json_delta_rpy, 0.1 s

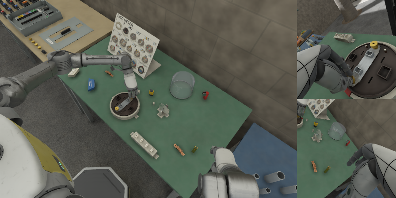R 523 -439 312, 0 0 -100, 87 50 0, 54, tips 11 2 134, 16 99 135, 7 47 80, -11 43 71. L 630 152 74, -3 -5 -100, 44 89 -6, 0, tips 18 -44 133, 25 -62 136, 6 -58 133, -11 -56 131. Base. Camera 230 -372 1044, 39 36 -84, 69 -73 1

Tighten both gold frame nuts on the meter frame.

{"right": {"grip": 0.53}, "left": {"position": {"x": -0.3, "y": 0.8, "z": 6.0}, "thumb": {"thumb_x": 0.0, "thumb_y": 1.0, "thumb_z": 0.1}}}
